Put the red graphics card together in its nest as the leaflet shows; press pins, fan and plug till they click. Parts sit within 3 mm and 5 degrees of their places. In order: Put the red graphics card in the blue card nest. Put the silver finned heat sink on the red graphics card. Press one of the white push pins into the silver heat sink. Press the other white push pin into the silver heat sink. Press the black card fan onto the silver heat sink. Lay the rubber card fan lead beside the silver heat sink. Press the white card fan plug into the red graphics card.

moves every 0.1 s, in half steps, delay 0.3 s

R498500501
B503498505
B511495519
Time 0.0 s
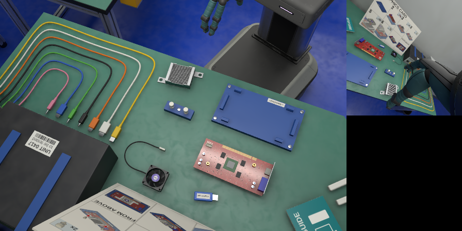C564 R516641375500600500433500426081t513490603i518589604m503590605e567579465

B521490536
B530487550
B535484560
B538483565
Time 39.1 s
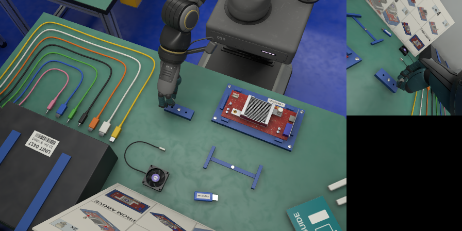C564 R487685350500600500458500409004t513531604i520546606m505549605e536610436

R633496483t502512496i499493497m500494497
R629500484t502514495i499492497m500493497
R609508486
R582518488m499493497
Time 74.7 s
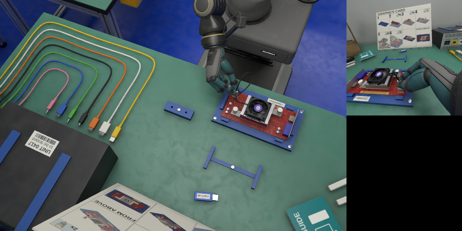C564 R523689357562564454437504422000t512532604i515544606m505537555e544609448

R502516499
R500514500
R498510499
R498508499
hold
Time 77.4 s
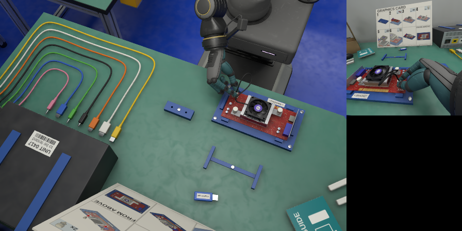C564 R524691357561565455437505422000t512532604i515544606m505537555e544609447

hold
R496500495 B498500500
R495500489 B496500500
R493500485 B493500500
R489500478 B490500500
R488498474 B487500501
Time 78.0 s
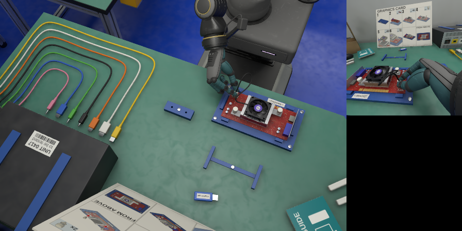C564 R524691357561565455437505422000t512532604i515544606m505537555e543609447

R487498471 B486500501
R486498469498500501500 B486500500
R484500469 B486500500
R487500472 B487500500
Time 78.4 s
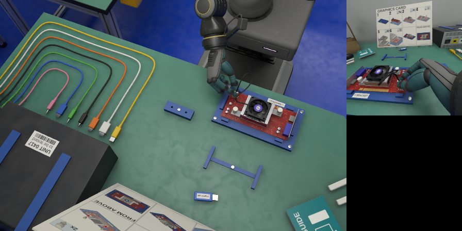C564 R524691357561565455438505422000t512532604i515544606m505537555e543609449

R489500476 B489500500
R492500480 B492500500
R494500487 B496500500
R496500493
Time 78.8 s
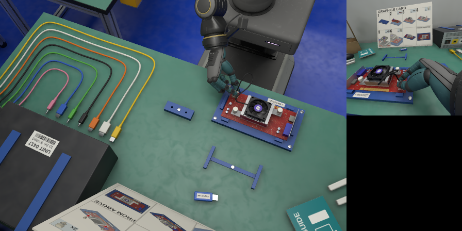C564 R524691358561565455438504422000t512532604i515544606m505537555e542610450

hold
hold
hold
R498500501503500495500
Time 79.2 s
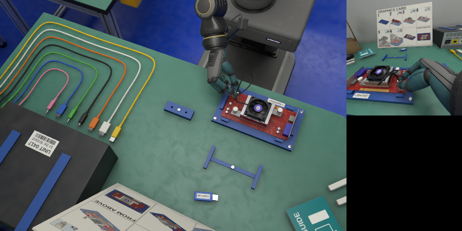C564 R524691357561565455438504422000t512532604i515544606m505537555e541610449

R498502501505500490500
R496502501508500485500
R496504501508500485500
R498506499505500488500
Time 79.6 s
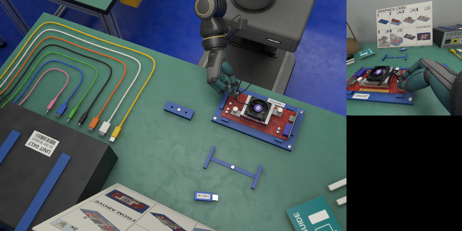C564 R524691357562565455438506422000t512532604i515544606m505537555e541610449

R498508499
R500508500
R498508501
hold
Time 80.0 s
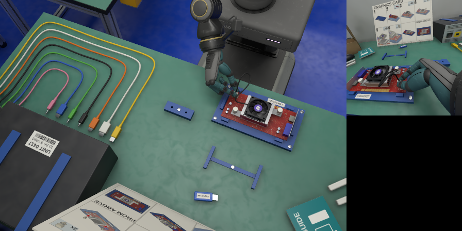C564 R524692357567561458439514422000t512532604i515544606m505537555e539610447

hold
hold
R500502500
Rt501510497i500489496
